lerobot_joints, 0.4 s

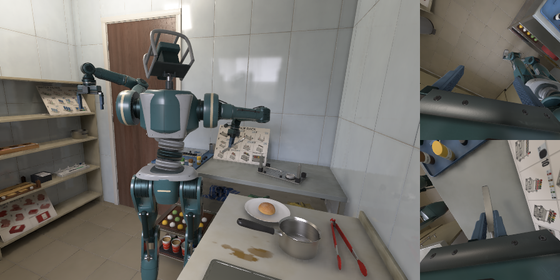R joints 78 70 -88 96 95 -80 -33, 436 -366 157, -6 17 -98, 84 -52 -14, 15. L joints 110 0 58 122 55 104 48, 154 472 425, 0 0 -100, 0 -100 0, 110. Torso joints 480. Base. Camera -1036 -210 519, 98 0 -22, 1 -100 3
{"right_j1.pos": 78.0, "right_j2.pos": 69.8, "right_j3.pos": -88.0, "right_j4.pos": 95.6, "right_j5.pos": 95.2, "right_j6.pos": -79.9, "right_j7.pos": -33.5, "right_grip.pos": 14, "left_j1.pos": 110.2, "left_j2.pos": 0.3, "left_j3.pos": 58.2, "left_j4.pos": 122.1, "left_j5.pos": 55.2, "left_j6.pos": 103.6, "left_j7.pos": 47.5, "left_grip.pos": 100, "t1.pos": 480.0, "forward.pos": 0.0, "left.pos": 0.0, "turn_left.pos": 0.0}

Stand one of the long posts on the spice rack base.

{"right_j1.pos": 80.5, "right_j2.pos": 76.7, "right_j3.pos": -87.7, "right_j4.pos": 93.9, "right_j5.pos": 91.4, "right_j6.pos": -91.0, "right_j7.pos": -39.1, "right_grip.pos": 0, "left_j1.pos": 110.2, "left_j2.pos": 0.3, "left_j3.pos": 58.2, "left_j4.pos": 122.1, "left_j5.pos": 55.3, "left_j6.pos": 103.6, "left_j7.pos": 47.5, "left_grip.pos": 100, "t1.pos": 480.0, "forward.pos": 0.0, "left.pos": 0.0, "turn_left.pos": 0.0}
